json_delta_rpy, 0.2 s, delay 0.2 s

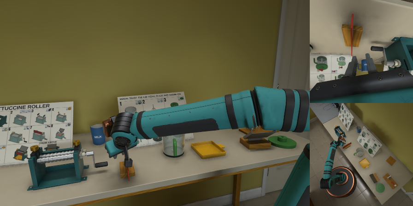R 514 207 98, 68 -8 -73, -4 99 -14, 26. Base. Camera -170 430 472, 84 -49 -23, -51 -86 -3

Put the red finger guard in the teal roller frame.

{"arm": {"position": {"x": -3.2, "y": -6.7, "z": -2.5}, "rotation": {"roll": 2.1, "pitch": -0.1, "yaw": -5.0}}}
